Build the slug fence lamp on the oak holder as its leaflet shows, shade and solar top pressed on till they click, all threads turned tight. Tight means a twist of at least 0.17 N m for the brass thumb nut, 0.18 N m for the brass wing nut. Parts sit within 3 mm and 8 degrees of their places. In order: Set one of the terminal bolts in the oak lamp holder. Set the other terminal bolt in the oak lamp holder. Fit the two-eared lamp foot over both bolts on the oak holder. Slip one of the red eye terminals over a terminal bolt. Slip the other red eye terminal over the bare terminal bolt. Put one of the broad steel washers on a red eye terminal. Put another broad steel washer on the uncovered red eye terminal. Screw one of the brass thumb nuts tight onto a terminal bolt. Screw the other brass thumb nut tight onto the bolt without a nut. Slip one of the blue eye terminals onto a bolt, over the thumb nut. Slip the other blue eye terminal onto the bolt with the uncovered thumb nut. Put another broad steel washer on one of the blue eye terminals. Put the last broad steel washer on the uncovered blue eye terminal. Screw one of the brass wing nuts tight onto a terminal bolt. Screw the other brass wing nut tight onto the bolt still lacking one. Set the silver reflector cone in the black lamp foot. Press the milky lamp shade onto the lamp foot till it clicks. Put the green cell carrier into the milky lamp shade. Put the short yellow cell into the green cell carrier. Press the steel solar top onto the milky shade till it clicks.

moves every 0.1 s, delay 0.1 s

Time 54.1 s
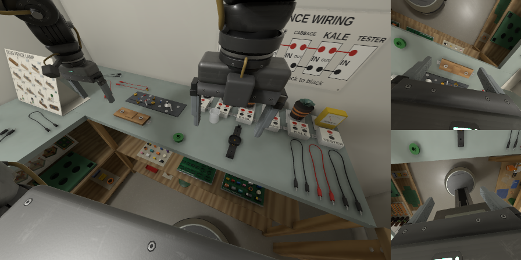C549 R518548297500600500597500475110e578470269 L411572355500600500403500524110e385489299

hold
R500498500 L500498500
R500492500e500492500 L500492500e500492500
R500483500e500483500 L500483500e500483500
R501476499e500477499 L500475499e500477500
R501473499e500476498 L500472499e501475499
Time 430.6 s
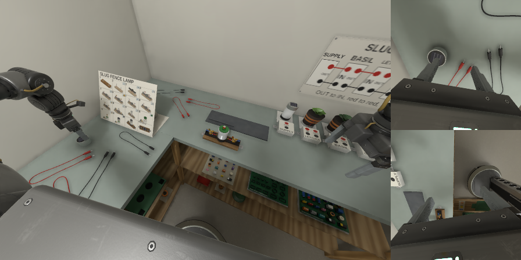C549 R612587302500600500482500402110e644505251 L352631360501600499566499425076e362544305

L479518510501517501500
L492512505501507501500
hold
L500500500
hold
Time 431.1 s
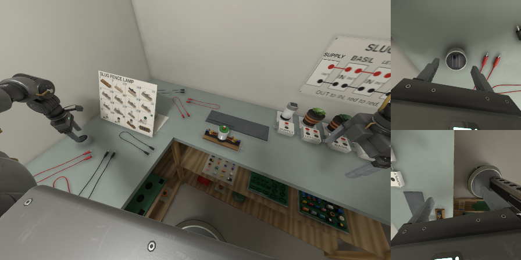C549 R612587302500600500482500402110e644505251 L344637364500600500548500412076e365546309

hold
hold
hold
hold
L500507500
L500516500
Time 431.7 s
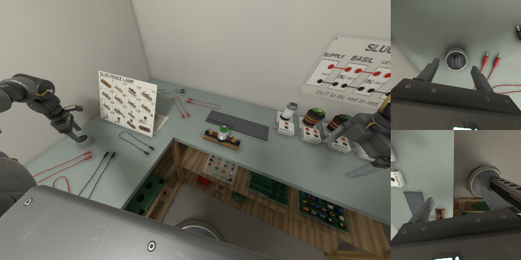C549 R612587302500600500482500402110e644505251 L344637364500600500548500412076e365547309

L499524499
L499525500
L500521500
L501514500
L500507499
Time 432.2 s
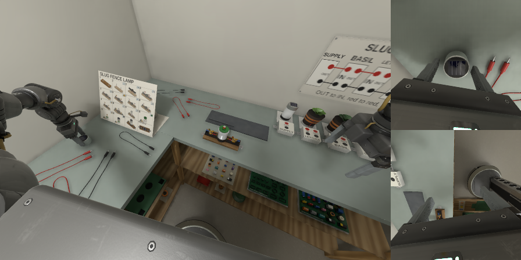C549 R612587302500600500482500402110e644505251 L344648363500600500548500412076e366552311

hold
hold
L500499500500500499460
L500499500500500499460
L500500500500500500460
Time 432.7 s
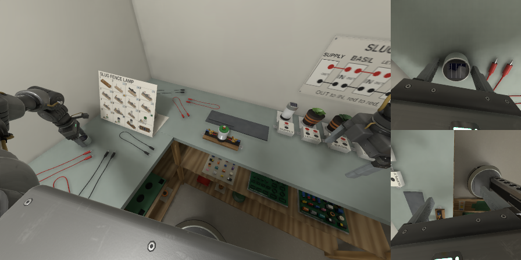C549 R612587302500600500482500402110e644505251 L344649364500600500548500412076e366552312

L500500499500500501460
L500500499500500500460
L500500500500500500490
L500500500500500500490
L500500500500500500490
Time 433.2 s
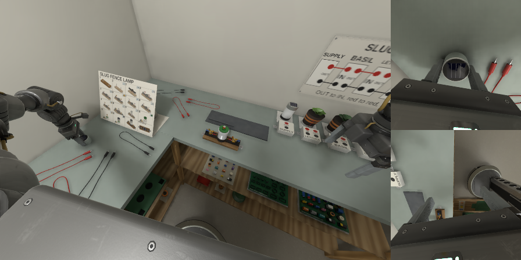C549 R612587302500600500482500402110e644505251 L344649363500600500548500412057e366552312

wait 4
L500497500
L501492500
L503482500
L506472499
L514462497
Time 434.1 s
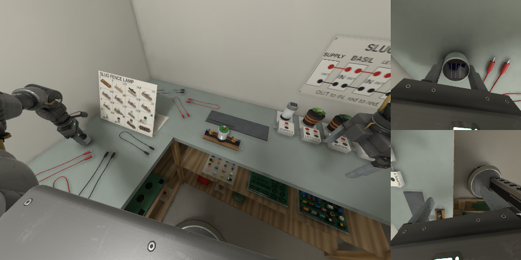C549 R612587302500600500482500402110e644505251 L345644363500600500548500412057e365549309

L523456496500499500500
L534454494499498500500
L543457493499497500500
L552465492499497500500
L559472491500496500500
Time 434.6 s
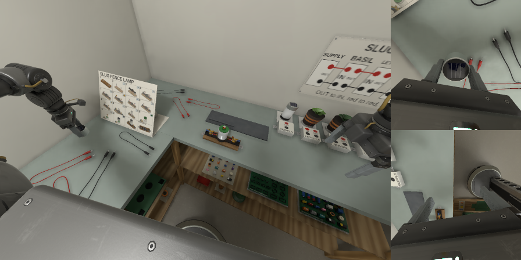C549 R612587302500600500482500402110e644505251 L360623361500600500550501414057e360542302

L564481489500495499500e503484501
L566487488499495499500e506484506
L568492488499496499500e511487514
L569496489499496499500e515488519
L569499490499496499500
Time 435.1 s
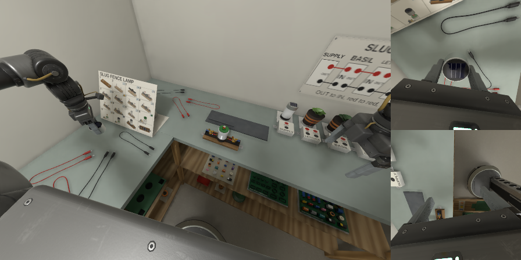C549 R612587302500600500482500402110e644505251 L392616356499600501557501418057e364535306

L569500490499496499500
L569500491500496499500
L570500492500496499500e537486535
L570501494499495499500e543485537
L570501496499495499500e549487537
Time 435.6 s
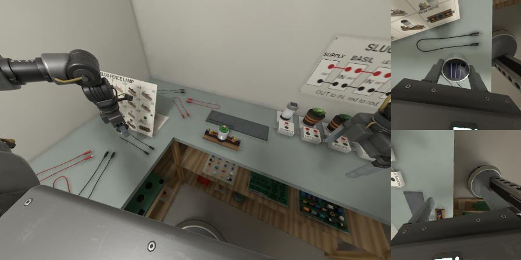C549 R612587302500600500482500402110e644505251 L426615352499600501562501422057e380528322

L571501499499496499500
L570500501500496499500
L570500503500496499500
L568500506500496500500
L568500508500496500500e565497522
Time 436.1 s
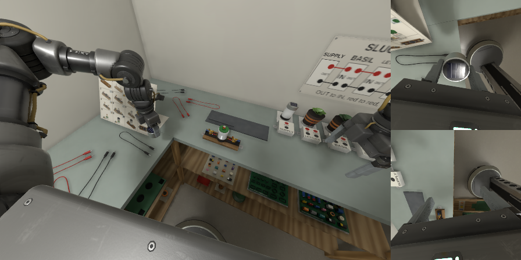C549 R612587302500600500482500402110e644505251 L461615352500600500568500427057e409525338

L567500509500496499500e564497516
L568500511500496499500
L567500512500496500500
L567500512500496500500
L567500512501496499500
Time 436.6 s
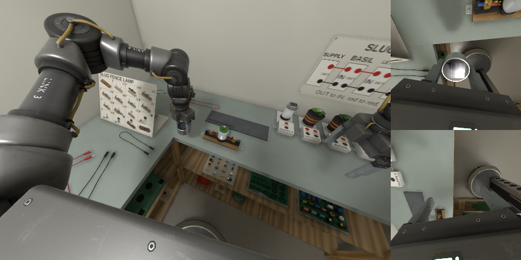C549 R612587302500600500482500402110e644505251 L495615358499600499573500432057e443525344

L565500513501496499500
L565499513501496500500
L560501512501496500500
L554502510501497500500
L543503509500497499500
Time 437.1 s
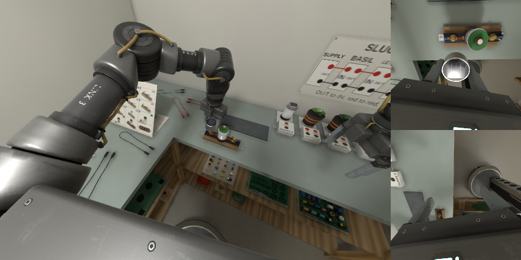C549 R612587302500600500482500402110e644505251 L527616363500600499578500437057e477530338

L531503507
L517503505501499500500
L509502503
hold
hold
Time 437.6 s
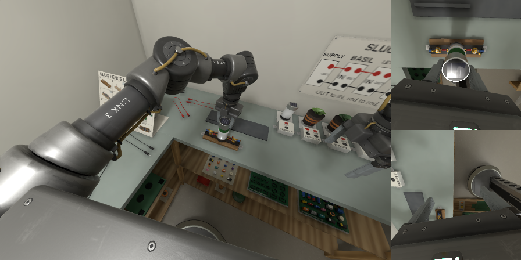C549 R612587302500600500482500402110e644505251 L540617366500600500579500439057e490534332

hold
hold
L500500500
hold
hold
L500501501
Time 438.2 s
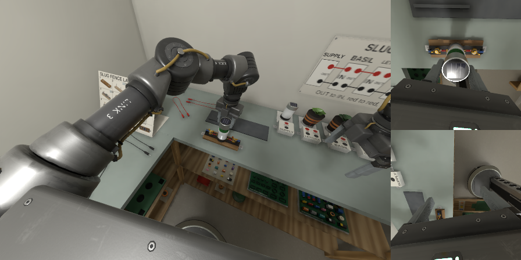C549 R612587302500600500482500402110e644505251 L540617366500600500579500439057e490534332

L500503502
L500504502500499500500
L501505502
L501505502
L501505501
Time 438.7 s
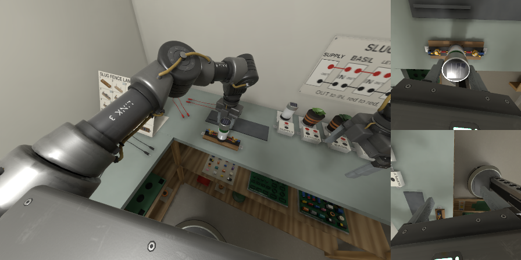C549 R612587302500600500482500402110e644505251 L540620367500600500580500440057e491536332

L501505500500500499500
L500506500
L499506500
L500506500
L500505500
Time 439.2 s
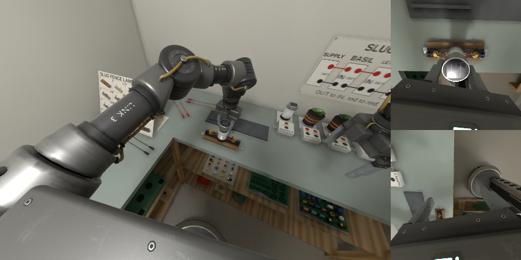C549 R612587302500600500482500402110e644505251 L540623367501600500580499440057e491538332

L500505499
L500505499
L500506500
L500506500
L500506500
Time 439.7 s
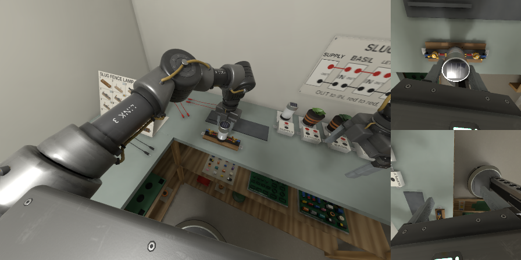C549 R612587302500600500482500402110e644505251 L540626367500600500580500440057e491540332

L500505500
L499506500
L499508500
L500510500
L500513500
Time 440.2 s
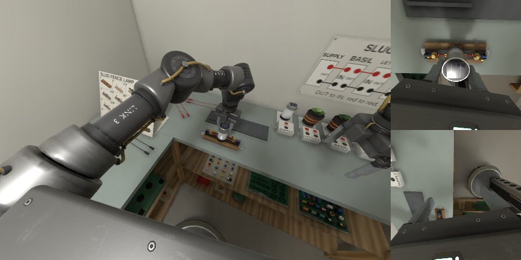C548 R612587302500600500482500402110e644505252 L541626368501600500580500440057e491541333

L500515500
L501501502
L500500501
hold
hold
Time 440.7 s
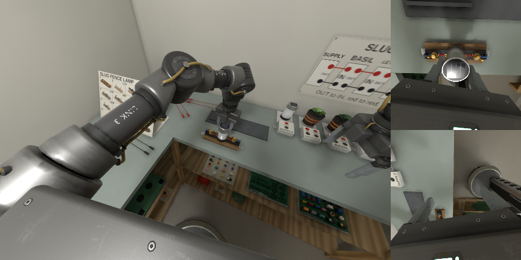C549 R612587302500600500482500402110e644505251 L540626367500600499580499440057e491540332

hold
hold
L500501500500500500513
hold
hold
